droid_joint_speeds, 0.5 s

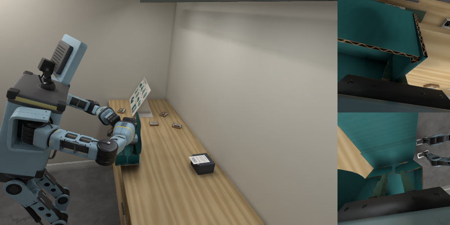R joints 97 27 -84 95 80 -92 -19, 491 -109 929, -1 0 -100, -100 7 1, 36. L joints 73 29 -70 106 31 -85 64, 536 103 882, 53 -3 -85, 7 100 1, 9. Torso joints 461. Base. Camera 283 -1270 1754, 33 85 -41, 94 -32 10

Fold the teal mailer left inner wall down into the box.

[0.10, 0.17, 0.20, 0.20, 0.20, -0.13, 0.26, 0.76, 0.00, 0.00, 0.00, 0.01, 0.00, 0.00, 0.00, 1.00, 0.001, 0.000, 0.000, 0.000]
